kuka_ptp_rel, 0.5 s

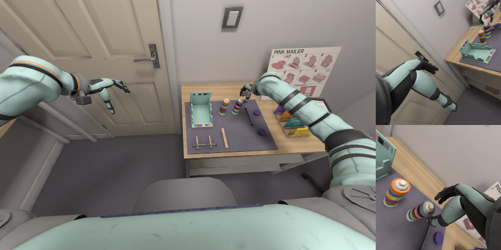R joints 38 56 -34 90 63 -74 60, 564 -339 934, 0 0 -100, 100 -9 0, 44, tips 12 11 104, 21 67 105, 5 68 106. L joints 36 77 -22 130 91 -74 61, 424 220 1098, 3 -19 -98, -93 36 -10, 81, tips 13 10 103, 18 -89 104, 3 -90 105. Torso joints 318. Base. Camera 93 -4 1434, 53 -3 -84, -6 -100 0

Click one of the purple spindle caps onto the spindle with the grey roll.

R: PTP_REL {A1 -6.08, A2 3.64, A3 2.09, A4 -10.29, A5 2.89, A6 15.20, A7 -17.42}
R: GRIP(51.9)
R: SET_index({index_x -1.0, index_y 0.4, index_z 0.0})
L: PTP_REL {A1 -0.07, A2 0.01, A3 0.04, A4 -0.06, A5 0.02, A6 0.07, A7 -0.12}
